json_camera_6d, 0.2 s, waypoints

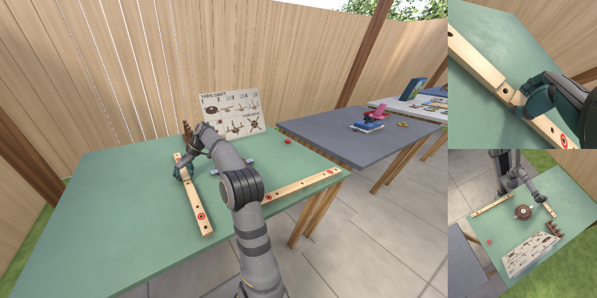R -163 122 638, 1 85 52, -89 24 -37, 26, tips 13 19 104, 17 58 105, 3 58 105. Base. Camera 469, 0 -84 -55
{"arm": {"position": [-0.163, 0.122, 0.638], "rotation": [0.446, 0.463, -0.766, -0.895, 0.242, -0.375], "gripper": 0.026, "thumb": [0.013, 0.019, 0.104], "index": [0.017, 0.058, 0.105], "middle": [0.003, 0.058, 0.105]}, "base": [0.000, 0.000, 0.000]}

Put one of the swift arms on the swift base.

{"arm": {"position": [-0.159, 0.106, 0.628], "rotation": [0.427, 0.380, -0.821, -0.902, 0.235, -0.361], "gripper": 0.011, "thumb": [0.015, 0.043, 0.097], "index": [0.017, 0.042, 0.100], "middle": [0.004, 0.050, 0.102]}, "base": [0.000, 0.000, 0.000]}
